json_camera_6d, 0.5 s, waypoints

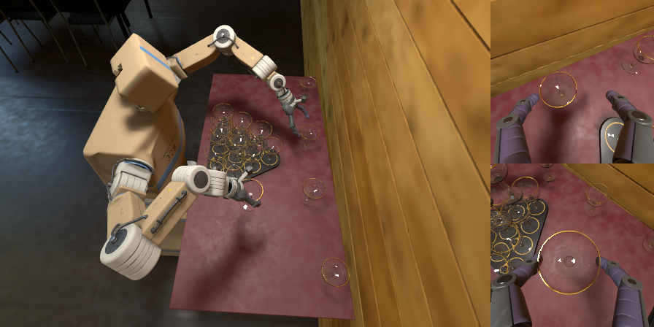R 16 101 867, 43 20 88, 59 67 -44, 84, tips 0 -55 146, 0 45 147. L 258 -174 1118, 57 67 48, -45 74 -49, 108, tips 0 62 146, 0 -62 147. Base. Camera 1009, 0 -55 -84
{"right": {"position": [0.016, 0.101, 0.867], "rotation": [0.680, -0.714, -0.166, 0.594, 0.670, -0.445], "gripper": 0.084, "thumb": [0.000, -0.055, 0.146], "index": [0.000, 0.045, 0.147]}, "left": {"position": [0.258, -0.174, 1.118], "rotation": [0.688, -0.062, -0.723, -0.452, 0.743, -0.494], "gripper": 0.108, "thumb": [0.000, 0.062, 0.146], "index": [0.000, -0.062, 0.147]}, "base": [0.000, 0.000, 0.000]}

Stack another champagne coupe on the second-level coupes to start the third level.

{"right": {"position": [-0.048, 0.001, 0.909], "rotation": [0.516, -0.853, -0.072, 0.796, 0.509, -0.327], "gripper": 0.069, "thumb": [0.000, -0.042, 0.146], "index": [0.000, 0.023, 0.144]}, "left": {"position": [0.301, -0.162, 1.159], "rotation": [0.628, -0.030, -0.777, -0.541, 0.701, -0.464], "gripper": 0.108, "thumb": [0.000, 0.062, 0.146], "index": [0.000, -0.062, 0.147]}, "base": [0.000, 0.000, 0.000]}
